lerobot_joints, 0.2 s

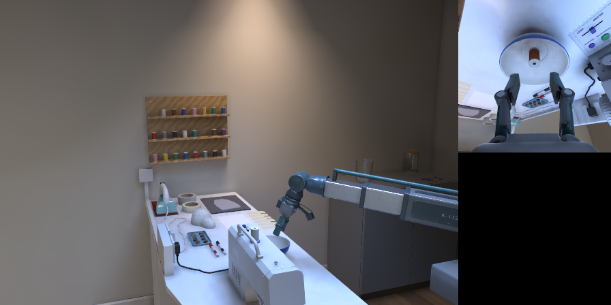R joints -44 95 113 113 0 -74 0, 602 528 889, 26 25 -93, -69 72 0, 49. Torso joints 548. Base. Camera -686 1123 1457, 94 -28 -17, -29 -96 -2
{"j1.pos": -43.7, "j2.pos": 95.3, "j3.pos": 112.6, "j4.pos": 112.6, "j5.pos": -0.1, "j6.pos": -74.4, "j7.pos": 0.2, "grip.pos": 51, "t1.pos": 547.9, "forward.pos": 0.0, "left.pos": 0.0, "turn_left.pos": 0.0}

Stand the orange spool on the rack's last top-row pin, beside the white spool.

{"j1.pos": -43.8, "j2.pos": 93.9, "j3.pos": 114.6, "j4.pos": 114.6, "j5.pos": -0.1, "j6.pos": -73.0, "j7.pos": 0.2, "grip.pos": 51, "t1.pos": 547.9, "forward.pos": 0.0, "left.pos": 0.0, "turn_left.pos": 0.0}
